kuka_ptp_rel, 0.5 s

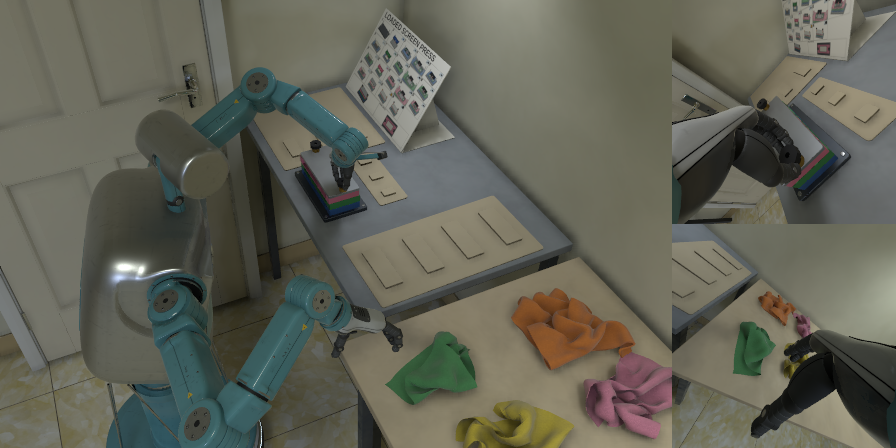R joints 125 84 -76 123 86 -87 39, 474 -370 194, 0 0 -100, 100 0 0, 96, tips 15 -12 123, 21 106 124, 4 106 125. L joints 136 24 -121 89 101 -108 150, 556 246 113, 0 0 -100, 13 -99 0, 26, tips 15 -26 124, 24 -67 125, 6 -67 125. Torso joints 158. Base. Camera 273 -1202 1318, 13 72 -68, 98 -20 -2

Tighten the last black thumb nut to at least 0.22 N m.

L: PTP_REL {A1 1.02, A2 2.19, A3 0.52, A4 5.28, A5 -4.48, A6 2.59, A7 -6.04}
L: GRIP(10.6)
L: SET_index({index_x -0.6, index_y 1.0, index_z 0.1})
